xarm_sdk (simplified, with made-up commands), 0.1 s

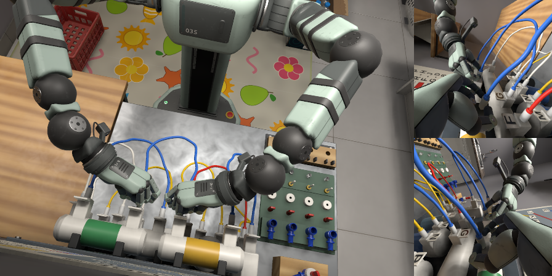R 648 -51 330, 48 21 -85, 3 97 26, 10, tips 14 23 91, 14 54 92, 5 37 54, -8 35 48. L 649 36 328, 41 -22 -88, -3 97 -25, 10, tips 13 -23 90, 15 -54 92, 5 -37 54, -8 -36 47. Base. Camera 755 46 956, -41 2 -91, -17 98 10
right.set_servo_cartesian([647.6, -50.6, 329.6, 163.2, 27.0, 170.4])
right.set_gripper_position(105)
right.move_thumb(13.7, 23.1, 90.8)
right.move_index(14.5, 54.1, 92.2)
right.move_middle(5.4, 37.2, 53.8)
right.move_ring(-8.5, 35.5, 47.9)
left.set_servo_cartesian([648.8, 36.5, 328.0, -164.0, 23.0, -171.7])
left.set_gripper_position(107)
left.move_thumb(13.4, -22.8, 90.3)
left.move_index(14.6, -53.7, 91.7)
left.move_middle(5.0, -37.4, 53.9)
left.move_ring(-8.3, -35.6, 47.3)
base.move(0.0, 0.0, 0.0)

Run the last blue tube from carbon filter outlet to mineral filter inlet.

right.set_servo_cartesian([647.6, -50.5, 329.8, 163.2, 27.0, 170.4])
right.set_gripper_position(115)
right.move_thumb(14.7, 22.4, 90.9)
right.move_index(14.5, 55.1, 92.2)
right.move_middle(5.4, 37.5, 58.0)
right.move_ring(-8.4, 33.5, 53.9)
left.set_servo_cartesian([648.5, 36.1, 328.2, -164.0, 23.1, -171.8])
left.set_gripper_position(120)
left.move_thumb(14.5, -22.1, 89.9)
left.move_index(14.6, -54.7, 91.7)
left.move_middle(5.0, -37.7, 58.0)
left.move_ring(-8.3, -34.9, 51.5)
base.move(-0.1, 0.0, 0.0)
